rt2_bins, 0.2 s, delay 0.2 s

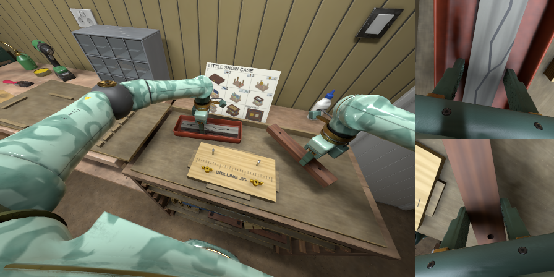R 488 -239 109, 0 0 -100, 68 -73 1, 43. L 592 182 43, 0 -1 -100, -99 -11 0, 56. Base. Head 17 50. Camera 142 22 524, 61 19 -77, 29 -96 0

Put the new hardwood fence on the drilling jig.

0 128 159 127 129 128 155 179 128 128 150 128 128 128 126 128 128 128 128 128
